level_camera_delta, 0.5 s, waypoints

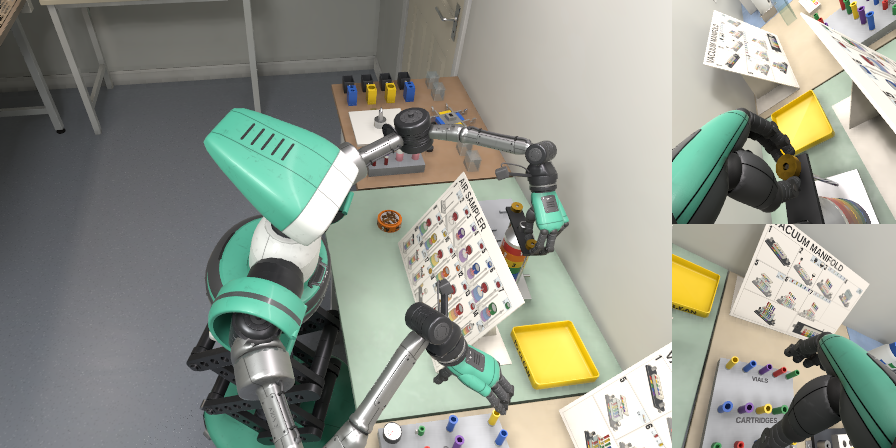R 266 940 481, 0 100 0, 97 0 -25, 96, tips 15 -12 123, 21 106 124, 4 106 125, -13 107 122, -28 104 102. L 488 967 867, -1 100 2, -25 -2 97, 23, tips 15 -28 124, 23 -65 126, 6 -66 125, -10 -42 56, -22 -41 51. Base. Camera 1188, 1 72 69, 100 -2 0

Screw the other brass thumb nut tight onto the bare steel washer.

R500501499500500500500 L501499499498569500486t501483495i499510497m500507497r501501501l501501501 B500500500
